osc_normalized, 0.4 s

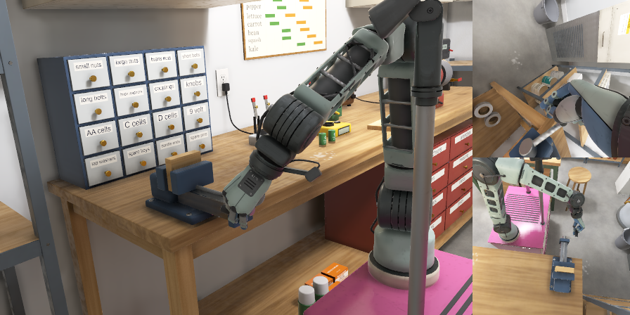R 342 476 962, 59 -30 -75, 1 93 -37, 0, tips 16 47 99, 25 47 107, 5 41 105, -8 36 46, -19 35 43. Camera -209 1008 1297, 70 -67 -27, -70 -71 -7

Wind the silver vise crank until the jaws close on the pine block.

[0.013, 0.010, -0.070, 0.000, 0.000, 0.000, 1.00, -0.002, -0.076, 0.044, 0.055, 0.114, 0.045, 0.007, 0.073, 0.042, 0.000, 0.000, 0.000, 0.000, 0.000, 0.000]
